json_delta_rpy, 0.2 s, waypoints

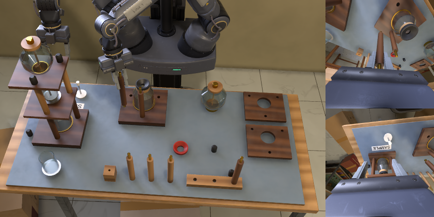R 315 -400 238, 26 0 -96, 0 100 0, 72. L 439 -132 240, 30 17 -94, -50 86 0, 21. Base. Camera 1317 86 1280, -60 -5 -80, -7 100 0

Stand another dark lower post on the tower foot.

{"right": {"position": {"x": 0.0, "y": 0.3, "z": 0.1}}, "left": {"position": {"x": -49.1, "y": -16.4, "z": -14.1}, "rotation": {"roll": 0.0, "pitch": 0.1, "yaw": 0.0}, "grip": 0.01}, "base": {"forward": -0.1, "left": -0.2, "turn_left": 0.0}}
